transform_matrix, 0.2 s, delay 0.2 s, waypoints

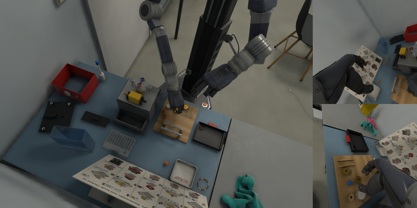R 401 156 62, 0 0 -100, 43 90 0, 34, tips 15 22 124, 23 71 126, 6 72 125, -10 40 66, -22 39 60. L 457 273 413, 25 -9 -97, -91 33 -26, 64, tips 15 -7 125, 24 -86 126, 7 -86 126, -10 -41 66, -21 -39 59. Base. Camera 898 404 1068, -38 -30 -88, -67 74 4
right matrix: -0.904 0.427 -0.003 0.401 0.427 0.904 -0.001 0.156 0.002 -0.002 -1.000 0.062; gripper: 0.034; thumb: 0.015 0.022 0.124; index: 0.023 0.071 0.126; middle: 0.006 0.072 0.125; ring: -0.010 0.040 0.066; little: -0.022 0.039 0.060
left matrix: -0.341 -0.907 0.247 0.457 -0.940 0.330 -0.087 0.273 -0.002 -0.262 -0.965 0.413; gripper: 0.064; thumb: 0.015 -0.007 0.125; index: 0.024 -0.086 0.126; middle: 0.007 -0.086 0.126; ring: -0.010 -0.041 0.066; little: -0.021 -0.039 0.059
base: 0.000 0.000 0.000

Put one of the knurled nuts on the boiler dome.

right matrix: -0.903 0.429 -0.001 0.402 0.429 0.903 0.002 0.154 0.001 0.002 -1.000 0.060; middle: 0.007 0.071 0.126
left matrix: -0.335 -0.911 0.242 0.457 -0.942 0.323 -0.086 0.271 0.001 -0.257 -0.966 0.413; gripper: 0.065; thumb: 0.015 -0.006 0.125; middle: 0.007 -0.087 0.126; ring: -0.010 -0.040 0.065
base: 0.000 0.000 -0.001
